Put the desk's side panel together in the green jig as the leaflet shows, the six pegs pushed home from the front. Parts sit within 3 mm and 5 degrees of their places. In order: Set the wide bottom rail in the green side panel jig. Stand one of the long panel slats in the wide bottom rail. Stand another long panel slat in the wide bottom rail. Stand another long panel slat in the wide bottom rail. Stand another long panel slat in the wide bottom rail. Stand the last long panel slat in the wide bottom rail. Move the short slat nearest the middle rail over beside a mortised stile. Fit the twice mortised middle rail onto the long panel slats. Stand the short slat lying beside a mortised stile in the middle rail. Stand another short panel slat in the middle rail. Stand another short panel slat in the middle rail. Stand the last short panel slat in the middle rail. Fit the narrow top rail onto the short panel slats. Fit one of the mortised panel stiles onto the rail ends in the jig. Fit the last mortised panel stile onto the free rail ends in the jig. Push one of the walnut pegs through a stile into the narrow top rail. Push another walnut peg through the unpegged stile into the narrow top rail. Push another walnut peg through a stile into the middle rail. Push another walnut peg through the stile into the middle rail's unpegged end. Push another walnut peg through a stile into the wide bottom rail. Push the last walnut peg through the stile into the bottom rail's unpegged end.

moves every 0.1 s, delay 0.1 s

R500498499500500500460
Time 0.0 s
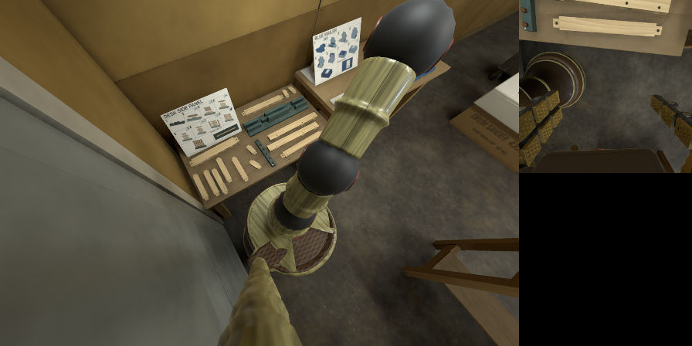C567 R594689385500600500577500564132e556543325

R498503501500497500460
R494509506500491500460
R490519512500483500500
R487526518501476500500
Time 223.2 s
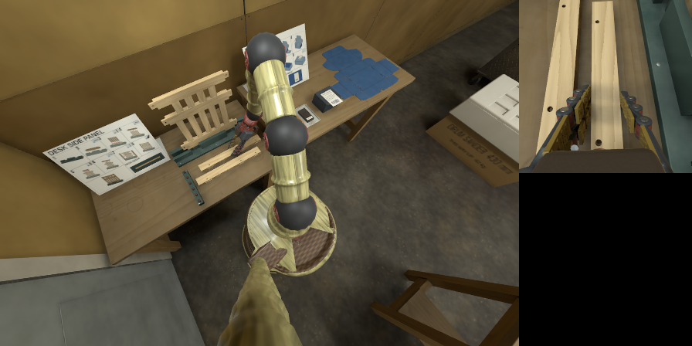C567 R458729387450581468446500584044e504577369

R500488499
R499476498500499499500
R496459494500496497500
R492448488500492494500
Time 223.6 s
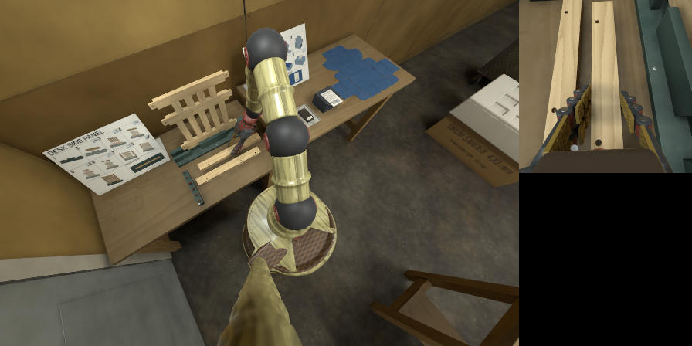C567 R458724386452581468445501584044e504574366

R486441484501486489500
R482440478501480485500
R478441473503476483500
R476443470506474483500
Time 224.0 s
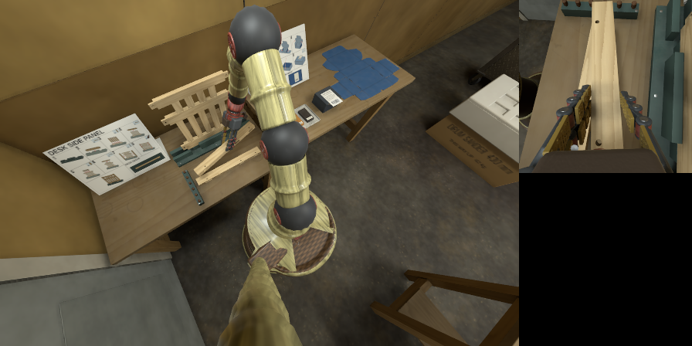C567 R452701379474588461429509570044e498557352

R472448466508472484500
R469454462509471486500
R465462457510471489500
R463469454511472492500
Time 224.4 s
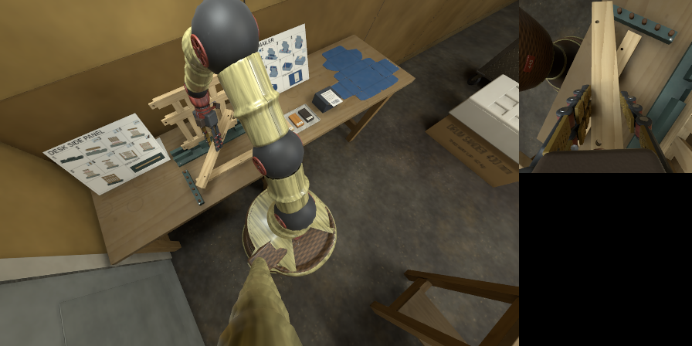C567 R441681365509595470410520539044e487544331

R461476451511472494500
R460481451511473496500
R457484454512473498500
R455485459514472500500
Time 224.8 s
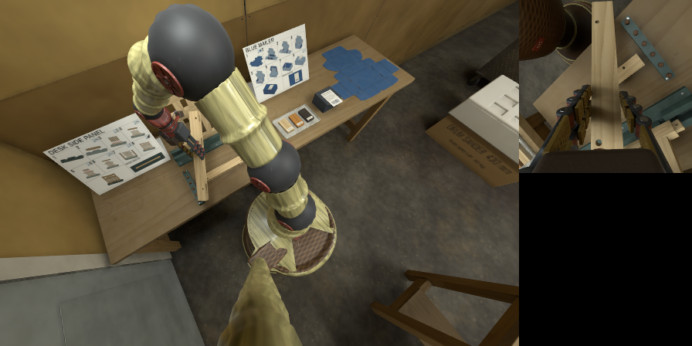C567 R425673346525597494403525505044e479539311

R453485473517472502500
R453485490521474506500
R454484514524478511500
R459484533526481515500
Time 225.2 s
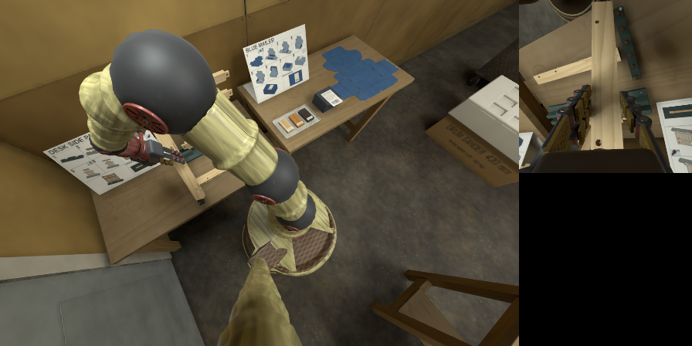C567 R406668338516594530407525474044e474537296

R465486546524484517500
R470487550521487518500
R474488549518489519500
R476489546516489518500
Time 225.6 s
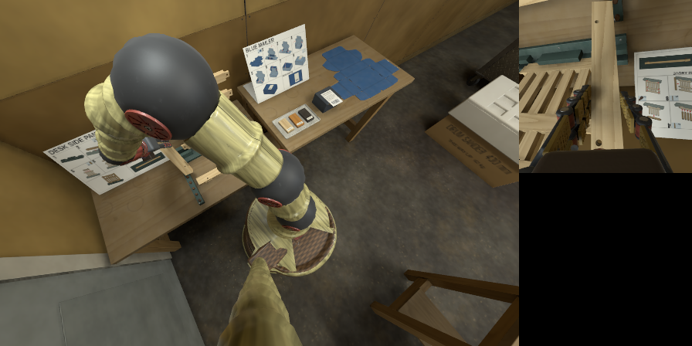C567 R390663356485579560409513460044e475537294

R480493540514489516500
R485500534511490514500
R491508524507492510500
R497512513503495505500
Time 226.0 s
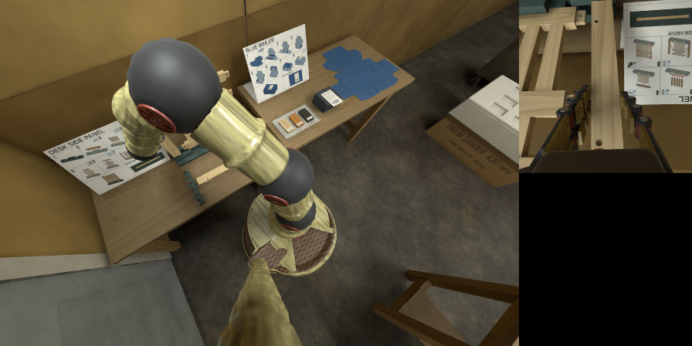C567 R381662371460561568415502448044e475541298

R501509506
R503503502
hold
hold
